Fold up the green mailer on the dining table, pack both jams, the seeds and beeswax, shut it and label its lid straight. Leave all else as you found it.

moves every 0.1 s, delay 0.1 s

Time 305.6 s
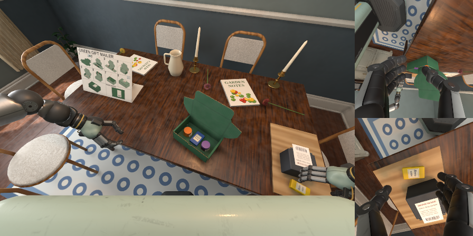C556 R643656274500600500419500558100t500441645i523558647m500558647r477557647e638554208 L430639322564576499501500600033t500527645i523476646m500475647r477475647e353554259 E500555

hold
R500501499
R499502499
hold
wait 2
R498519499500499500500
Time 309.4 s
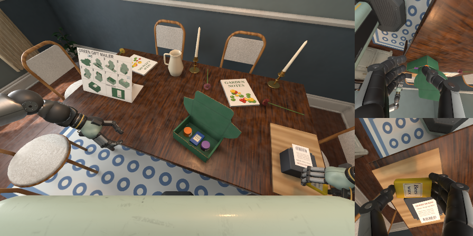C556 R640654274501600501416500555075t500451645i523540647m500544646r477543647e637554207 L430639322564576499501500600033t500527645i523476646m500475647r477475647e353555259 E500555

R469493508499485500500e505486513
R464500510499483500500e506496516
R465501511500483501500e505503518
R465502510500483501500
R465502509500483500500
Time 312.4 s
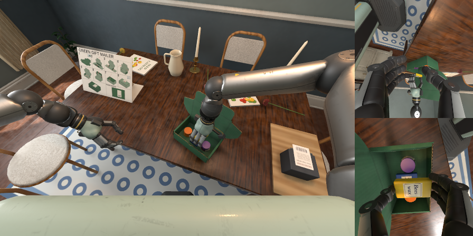C556 R528655332500600499434499425075t500451645i523540647m500544646r477543647e593552316 L430639321565576499501500600033t500527645i523476646m500475647r477475647e354555258 E500555

R498534521
R501539511
R502537504
R502530500
R502521499
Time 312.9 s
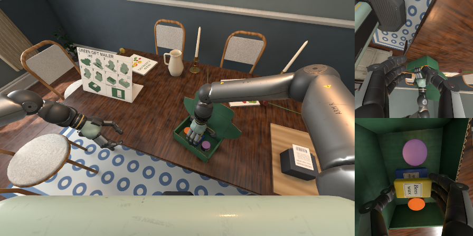C556 R526673340500600499434499425075t500451645i523540647m500544646r477543647e585563319 L430639321565576499501500600033t500527645i523476646m500475647r477475647e354555258 E500555

R501511498
hold
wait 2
R501502499t500508500i500497500m500495500r500495500
Rt500499500i500500501m500500501r500499500
Ri500501500m500501500r500501500
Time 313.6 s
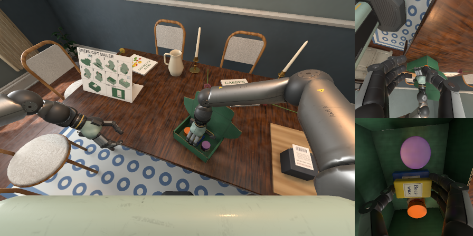C556 R526677340500600500434500425077t500450645i523541647m500545647r477544647e585566319 L430639321565576499501500600033t500527645i523476646m500475647r477475647e354555258 E500555

hold
Rt500499500i500501500m500501500r500501500
Ri500502500m500501500r500502500
Rt500496500i500505500m500505500r500505500
Rt500496500i500505500m500504500r500504500
Rt500497500r500504500
Rt500500499i500505500
Rt500502500
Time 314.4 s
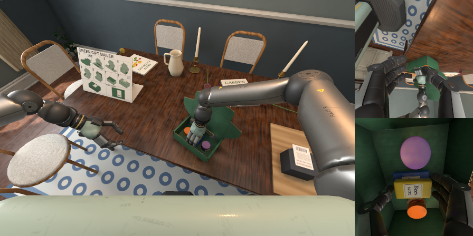C556 R526677340500600500434500425086t500446645i523546647m500549647r477549647e585566319 L430639321565576499501500600033t500527645i523476646m500475647r477475647e354555258 E500555

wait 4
R501501499
hold
hold
R501489499
R501469499
R501458493
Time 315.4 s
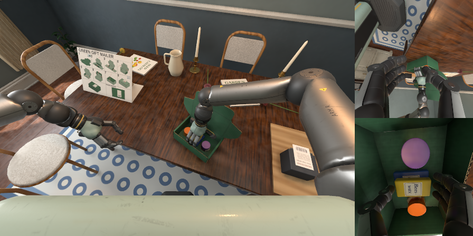C556 R526673339500600499434500425084t500448645i523549647m500550647r477550647e585565319 L430639321565576499501500600033t500527645i523476646m500475647r477475647e354555258 E500555

R501462482
R504473473500498501500t500505500i500497500m500497500r500497500
R509482470501496503500t500508500i500494500m500493500r500493500
R516486470502494506500t500511500i500490500m500490500r500490500
R524487470503490510500t500510500i500489500m500489500r500488500
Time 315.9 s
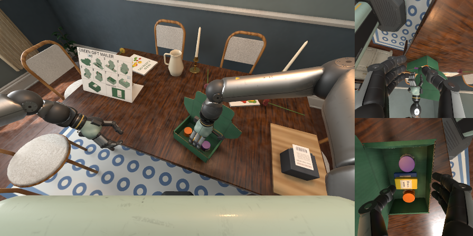C556 R528657328496600501437499422076t500452645i523546647m500546647r477546647e595556316 L430639321565576499501500600033t500527645i523476646m500475647r477475647e354555258 E500555

R528487471504488512500i500488500m500488500r500488500e559493459
R527488474504488512500t500506500i500488500m500488500r500488500
R524489479504488511500t500507500i500488500m500488500r500488500
R524490481504489511500t500509500i500495500m500495500r500495500
R525490485504489511500t500511500i500495500m500495500r500495500
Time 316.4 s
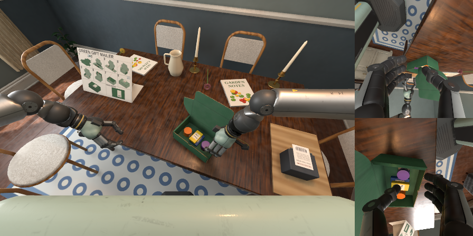C556 R541649315475597506456494410049t500463645i523529647m500529647r477529647e623554293 L430639321565576499501500600033t500527645i523476646m500475647r477475647e354555258 E500555

R526491487504488511500t500502500m500498500r500498500
R527491490504487512500t500506499i500494499m500494499r500494499
R527491492504487513500t500502500i500498500m500497500r500498500
R527491494505487512500t500505500
R526492495505487512500t500505499i500497500m500498500r500498500
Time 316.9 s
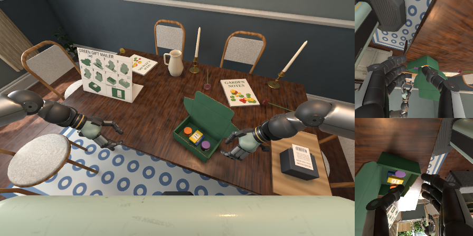C556 R555643309452588505479494402036t500470645i523524647m500524646r477524646e640555261 L430639321565576499501500600033t500527645i523476646m500475647r477475647e353555259 E500555

R525492495504487512500t500501500i500500499m500501500r500499500
R524492495504488512500t500501500i500499500m500499500
R519494496503491509500t500501500i500501500m500501500r500501500
R509498498502495504500
Rt500501500
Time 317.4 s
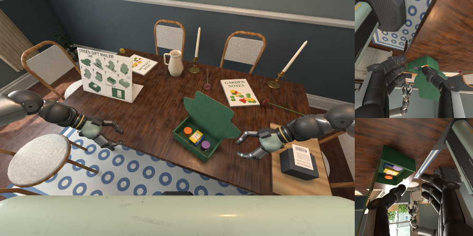C556 R566639307436577500500500400033t500473645i523524647m500524647r477524647e643556244 L430639321564576499501500600033t500527645i523476646m500475647r477475647e353555259 E500555

hold
hold
hold
hold
B501503494
B502510483
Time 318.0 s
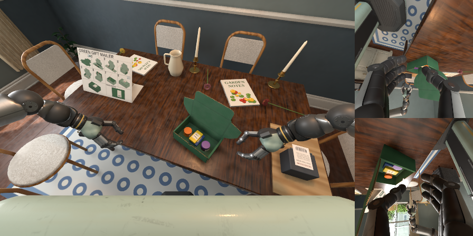C556 R566639307436577500501500400033t500474645i523524647m500525647r477525647e643556244 L430639321564576499501500600033t500527645i523476646m500475647r477475647e353555259 E500555

B504517471
B505523460
B507529450
B508533442
B510537434
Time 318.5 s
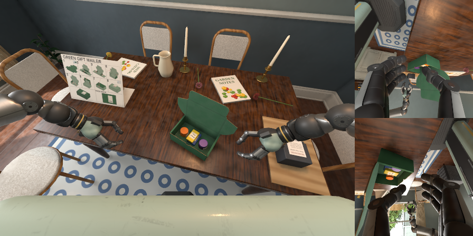C556 R566639307436576500501500400033t500474645i523524647m500525647r477525647e642556244 L429639322564576499501500600033t500527645i523476646m500475647r477475647e353555259 E500555

B511540429
B511542424
B511542424
B511543424
B511541427
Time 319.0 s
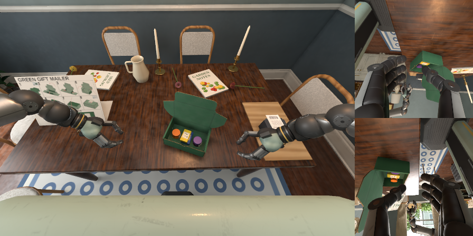C556 R566639307436577500501500400033t500474645i523524647m500525647r477525647e643556244 L430639322565576499501500600033t500527645i523476646m500475647r477475647e354555259 E500555

B510538432
B509535438
B508530447
B507525455
B504519466
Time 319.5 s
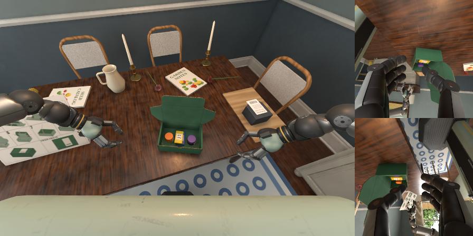C556 R567639307436577500501500400033t500474645i523524647m500525647r477525647e643556244 L430639321565576499501500600033t500527645i523476646m500475647r477475647e354555259 E500555

B502512478
B501506489
hold
hold
hold
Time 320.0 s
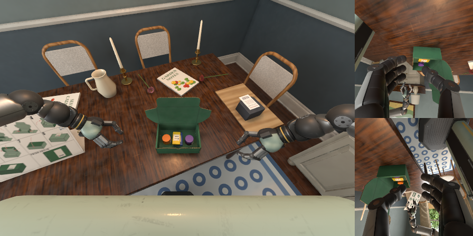C556 R567639307436577500501500400033t500474645i523524647m500525647r477525647e643556244 L430639321565576499501500600033t500527645i523476646m500475647r477475647e354555259 E500555

hold
hold
R494501521 L504501508
R489501542 L509502517
R487502551500500499500 L510503524500500501500
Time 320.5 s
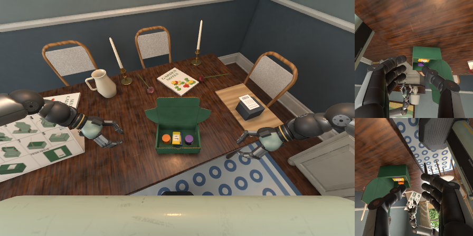C555 R566639311436577500501501400033t500474645i523524647m500525647r477525647e643556248 L430639323565576499501500600033t500527645i523476646m500475647r477475647e354555261 E500555

R488503552500500498500 L510503527500500502500
R488502550500500495500 L510502531500500505500
R488501549501501493500e480495551 L510502537501499507500
R489501550501501490500e474492552 L510502543501499509500
R489503547501501489500e470491551 L511503545501499511500e530490549
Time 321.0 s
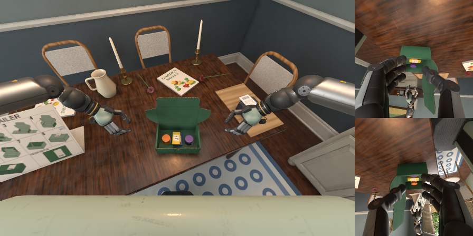C556 R559640339441580499501500400033t500474645i523524647m500525647r477525647e634555276 L436640339559580499501500600033t500527645i523476646m500475647r477475647e361553278 E500555

R481505539500501490500 L519504539501500511500
R473507526500500491500t500501500i500498500m500498500r500498500 L528507527501500509500t500499500i500501500m500502500r500502500
R465508512501500492500t500504500i500495500m500495500r500495500 L535508513501500507500t500495500i500504500m500505500r500505500
R462506503501501495500 L538506502501499505500r500505500
R466505498t500504500i500495500m500495500r500495500 L533504497i500504500m500505500r500505500
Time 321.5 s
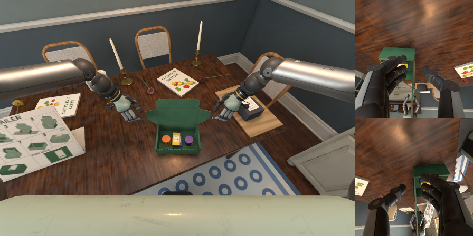C556 R547645357456590499501499400031t500475645i523522647m500523647r477523647e618554298 L448645357545589500500500600031t500526645i523476646m500477647r477477647e377553299 E500555

R475502498501500499500t500504500 L525502498500500501500t500499500i500499500m500501500r500501500
R487500499 L514501499t500496499i500502499m500502499r500502499
Rt500500501 Lt500499500i500501500m500501500r500501500
Rt500501500m500499500r500499500 Li500501500
R500500498t500506498i500497499m500496499r500496499 Lt500495499i500502500m500503500r500503500
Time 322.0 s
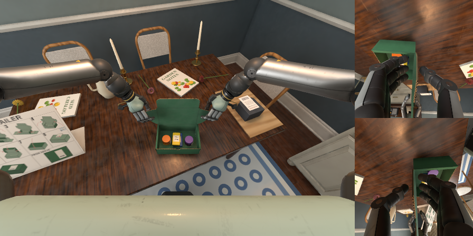C556 R536646357458591500500500400021t500479645i523518646m500518647r477518647e613556303 L459646357542591500500500600022t500521644i523480646m500481646r477481646e383554305 E500555

Rt500501500i500501500m500499500r500499500 Lt500490497i500505499m500505499r500506499
R500501499i500501500 Lt500499500i500502500m500501500r500501500
L500500500t500498500m500501500r500501500
Rm500501500r500501500 Lt500504502i500499501m500498501r500497501
Rm500501500 L501500499
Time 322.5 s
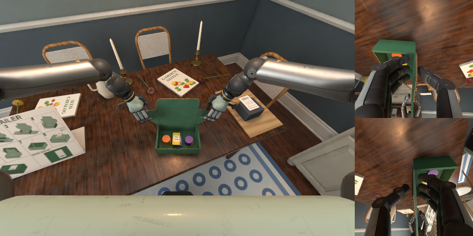C556 R536646357458591500500500400018t500481645i523518646m500517646r477517646e613556303 L459646357542591500500500600015t500517644i523483646m500484646r477485646e383554305 E500555

hold
Lm500499500r500499500
hold
Rt500503500i500497500m500497500r500497500 Lt500497500i500503500m500504500r500504500
R500500498500501500500t500505500i500496500m500495500r500496500 L500501498501499500500t500495500i500505500m500505500r500505500
R500500498500502500500i500496500r500496500 L500501498501498500500t500495500i500505500m500505500r500505500
R500501498500502500500t500505500i500496500m500495500r500496500 L500501498500498500500t500495500i500505500m500505500r500506500
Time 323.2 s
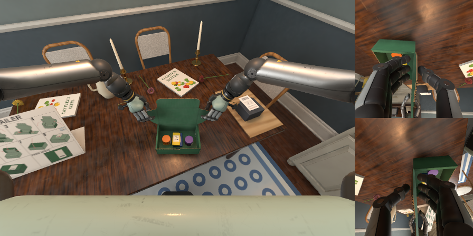C556 R536646357458591500499500400014t500483645i523515646m500515647r477515646e613556303 L459646357542591501499500600013t500516645i523485647m500486647r477486647e382554304 E500555

R501501498500502500500t500505500i500496500m500495500r500496500 Lt500495500i500505500m500505500r500506500
R501501499500502500500t500505500i500496500m500495500r500496500 L500501498500499500500t500495500i500505500m500505500r500506500
R500500499500502500500t500505500i500496500m500495500r500495500 L500500498500498500500t500495500i500505500m500505500r500506500
R500500498500502500500t500505500i500496500m500495500r500495500 L500500498500498500500t500501500i500505500m500506500r500505500
R500500496500505500500t500505500i500496500m500495500r500495500 L500501496500495500500i500505500r500502500
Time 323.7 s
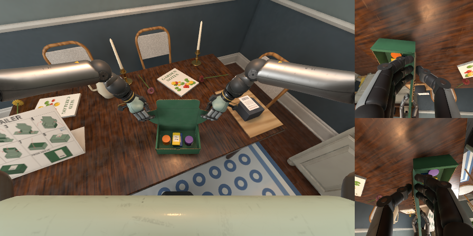C556 R536646357458591502495500400002t500489645i523510646m500509647r477510647e614556302 L459646357542591502496500600001t500511645i523491647m500492647r477493647e382554304 E500555

R499500494500510500500t500499500i500495500m500499500r500500499 L501501494500490500500t500494498i500502499m500502499r500503498
R498501493500514500500t500501499i500498500m500498499r500499499 L502501493501486500500t500488495i500503498m500502498r500504497
R498501492500515500500t500507497i500499499m500496498r500496498 L502501492501484500500t500484493i500504497m500503497r500506497
R497500492500515500500t500514494i500497498m500494497r500492498 L502500492500484500500
R497500493500516500500t500517492i500495497m500492497r500490497 L503500493500485500500t500487494m500505498r500508497
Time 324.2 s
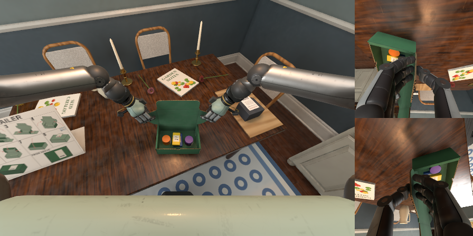C556 R536646354460591511474500404000t500489645i523506646m500507647r477509647e617558299 L460646354541591512473500596000t500510645i523495646m500494646r477493647e378556300 E500555

R497501493500516501500 L503500493500485500500
R497501492501515501500 L503500493500485500500
R496500492501515500500r500491496 L504499493501485500500
R496500493500515500500 L504500493501485500500
R495500494500515500500 L505500494500485499500
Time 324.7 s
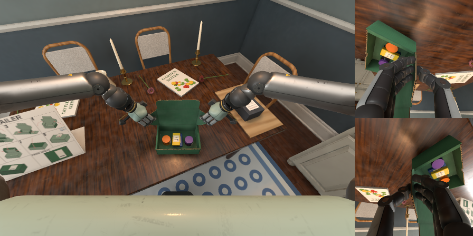C556 R534646351464591523446500416000t500491645i523505645m500506647r477508647e620560296 L461646351535591523447499585000t500510645i523495645m500494646r477493647e375558298 E500555

R495501494500515500500e496499505 L505500494500485499500e504499503
R495500494500515500500 L506500494500485500500
R494500494500515500500 L506499495500485500500
R494500494500515500500 L506499495501485500500
R493500495500515500500 L506499495501484500500
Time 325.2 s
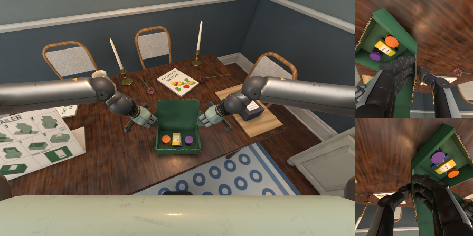C556 R532646349472591532425500434000t500491645i523505645m500506647r477508646e619561297 L463646349528591532425500566000t500510645i523494646m500494646r477494647e377559299 E500555

R493500495500515500500 L507499495500484500500
R493501495500515500500 L507500496500485500500
R493501496500515500500 L507500497501485500500
R493501496500515500500 L507499497501485500500
R492500496500516500500 L508499497500484500500
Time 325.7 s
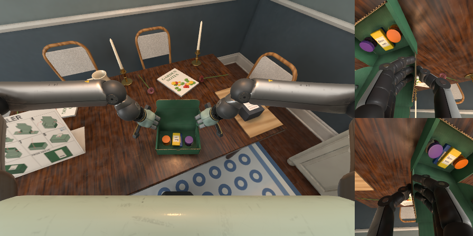C556 R530646347482591538409500459000t500491645i523506645m500506647r477507646e613562303 L466646347518590539409500542000t500510645i523494646m500494646r477494647e383560305 E500555

R491500496500517500500e476497518 L509499497500484500500e525494520
R490501497501517500500e472492520 L510499498501483500500e529496520
R490501497501517500500i500494498r500494498e468487521 L510499498501483500500e531493519
R491500498500513499500e472488517 L509499498500487500500e527491517
Re484492509
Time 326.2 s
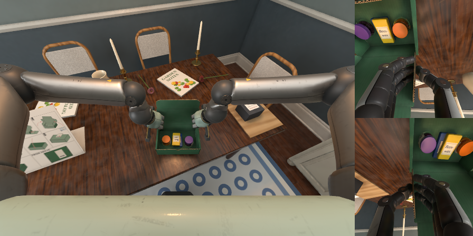C556 R526646346495590542401500489000t500491645i523507646m500506647r477506646e600559312 L470646345505590542401500512000t500510645i523493646m500494646r477495646e396559314 E500555

R498500499500501500500
Ri500492496r500496498 L501499500501500500500i500507497r500504498
hold
hold
R491501499500504500500e483495509 L508499500500495501500e517494509
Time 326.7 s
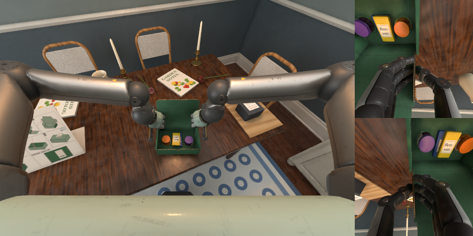C556 R525646346496591542400500492000t500491645i523507645m500506647r477506646e597557314 L470646346504590543400500509000t500510645i523493646m500494646r477496646e399558316 E500555

R486501499500508500500t500512495i500494498m500494498r500497499e471489514 L513499500500491501500t500490496i500505498m500503498r500503498e530486514
Rt500504498i500497499m500498499r500499500e479487509 Lt500496499i500502499m500501500r500501500e520486510
R498500499500500499500t500501500i500498500m500501500r500503501 L503499500500500500500t500500499i500502499m500499500r500497501e506487502
R501501498500497499500t500500499i500499499m500502500e499491501 L499500498500503500500t500499499i500501499e498491499
R502501498500497500500m500502500r500504501e503490499 L497500499500504500500t500499499m500498500r500497501e496491498
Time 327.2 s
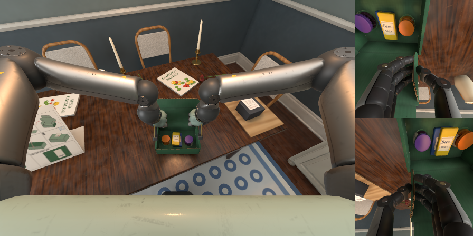C556 R522644346500591542400500499001t500488646i523509646m500506647r477504646e590552318 L473645346500591542400500501001t500513646i523490647m500494646r477497646e407551319 E500555

R503501499500497500500t500500499i500500499m500502500 L496500499500503500500t500499499i500500499m500498500r500497500
R503501499500497500500t500499499i500503499m500504500r500504500 L497500499500503500500t500501499i500497500m500496500r500496500
R504501498500496500500t500495499i500507500m500508500r500508500 L496500499500504500500t500505499i500493500m500492500r500491500
R505500498500495500500t500491499i500511501m500511500r500511500 L495500498501504500500t500510499i500490501m500489501r500487501
R505500497501495500500t500488499i500511501m500511500r500512500 L495500497502505500500t500512499i500490501m500489501r500487501
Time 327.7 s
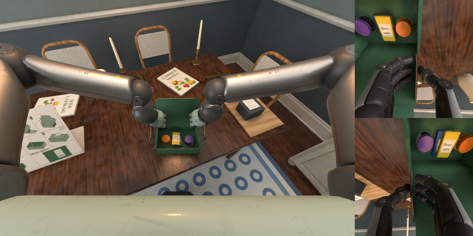C556 R524644345497591542400500493010t500484645i523512645m500512647r477511646e592549316 L471644345503590542400500508010t500517645i523487646m500489646r477490646e403549317 E500555

R505501496502494500500t500490499 L495501496502507500500t500510498m500492500
R506501495503490501500t500492499i500503500e523508488 L494501495503510499500t500507499e476506488
R509500494504487501500e532510481 L492501494504513499500t500504499e470509483
R511501492506485501500t500499500e537509476 L490501491505515499500t500501500m500499500e465510478
R512501490506485502500t500504501 L488501490505515498500t500497501
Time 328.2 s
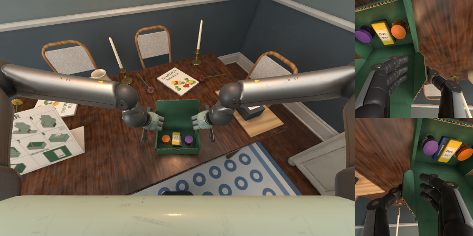C556 R528644343488588546403500475032t500472644i523521646m500521647r477521646e603552310 L468644344512588546403500526032t500529644i523479647m500479646r477479647e393551312 E500555

R513501488506485503500 L487501488506514497500t500495501
R514502486506486504500 L486502486506514496500
R515502485507487504500t500503500 L485502484506514496500
R516501485508486504500 L484502484507514496500t500498500
R518501485508485505500 L483501485508515495500t500498500
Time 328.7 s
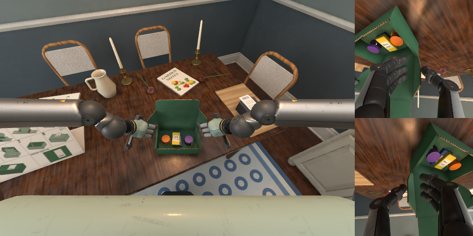C556 R535644337470581550413499450028t500476645i523521646m500521647r477521646e625558290 L460645337530581550414501550028t500525645i523479647m500479646r477479647e370558292 E500555

R519501489507485505500t500501500 L483501489507515495500
R520500501507485505500 L481501500507515495500
R521501514506485505500 L479501514506514495500
R523501522505485505500 L477501523504514495500
R524500526504485505500 L477501527504515494500
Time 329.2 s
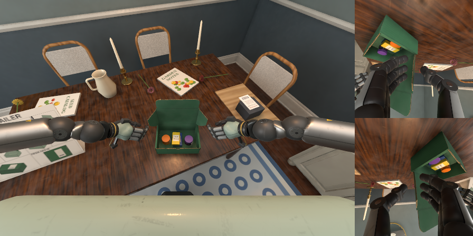C555 R545644338449571548431499428027t500477645i523521646m500521647r477521646e638560266 L450644339550571549430500572026t500523645i523479647m500479646r477479647e356560268 E500555

R522500526504486505500 L479500525504515495500
R519500524504486505500 L481500524504515495500
R510501522503485505500 L489500523503515495500
R503501522503484505500 L496501522502515494500e510499527
R499501522503484505500e488500530 L501502522502515494500e513500531
